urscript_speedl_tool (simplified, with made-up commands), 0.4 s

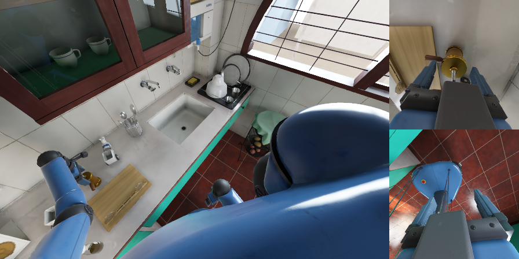R 116 851 154, 0 100 0, 88 0 48, 94. L -613 773 252, 0 100 0, -66 0 75, 84. Base. Camera 1703, 0 80 60, 100 0 0

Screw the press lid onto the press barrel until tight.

right: speedl(in_tool([0.000, 0.000, 0.000, 0.00, 0.00, 0.00]), a=5)
right: rq_move(0)
left: speedl(in_tool([0.001, 0.000, 0.000, 0.00, 0.00, -2.23]), a=5)
left: rq_move(27)
set_base([0.000, 0.000, 0.000])
